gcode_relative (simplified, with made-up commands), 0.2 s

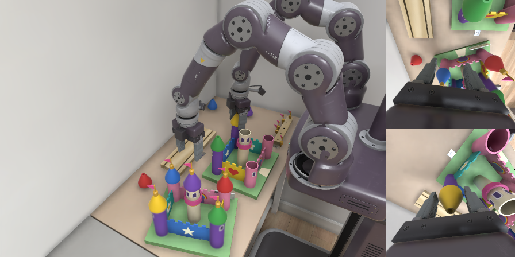R 394 -113 149, 1 0 -100, -77 63 -1, 65. L 442 180 189, -1 0 -100, -99 16 1, 65. Base. Camera 62 745 784, 44 -68 -59, -85 -52 -3

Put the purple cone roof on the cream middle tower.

T1 G91 G1 X0.1 Y-0.1 Z6.4
